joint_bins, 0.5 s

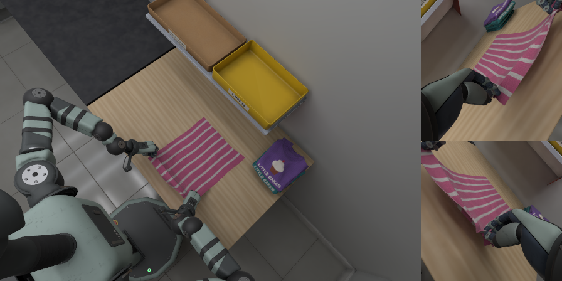R joints 82 42 69 133 45 55 -33, 372 -75 904, -3 15 -99, 96 27 2, 0, tips 13 38 102, 19 48 105, 3 47 105, -11 43 103. L joints 73 70 76 136 29 43 -66, 371 176 906, -2 -13 -99, -96 28 -1, 0, tips 12 -48 98, 18 -37 101, 3 -46 104, -10 -41 102. Torso joints 813. Base. Camera 331 -172 1963, 26 20 -95, 74 -67 6

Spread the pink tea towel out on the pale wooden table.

119 128 121 131 116 140 119 0 128 128 128 128 128 128 128 128 128 128 128 128 118 131 121 131 110 134 113 0 128 128 128 128 128 128 128 128 128 128 128 128 128 128 128 128
